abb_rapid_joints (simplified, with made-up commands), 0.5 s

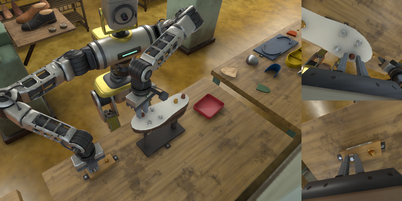R joints 103 73 -117 113 88 -76 38, 381 -343 34, 0 0 -100, -1 100 0, 16. L joints 129 -7 -110 79 -46 78 91, 376 -101 226, 0 0 -100, 29 -96 0, 26. Torso joints 408. Base. Camera 820 -358 862, -56 37 -74, 55 83 1
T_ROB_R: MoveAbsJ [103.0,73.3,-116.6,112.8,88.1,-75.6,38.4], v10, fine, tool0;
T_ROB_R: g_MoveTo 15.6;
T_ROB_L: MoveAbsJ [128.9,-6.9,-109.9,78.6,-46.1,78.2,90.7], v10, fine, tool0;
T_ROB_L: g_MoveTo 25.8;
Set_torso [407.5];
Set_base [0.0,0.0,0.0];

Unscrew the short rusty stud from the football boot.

T_ROB_R: g_MoveTo 0.0;
T_ROB_L: MoveAbsJ [120.9,-4.8,-100.3,78.6,-57.2,84.9,27.2], v80, fine, tool0;
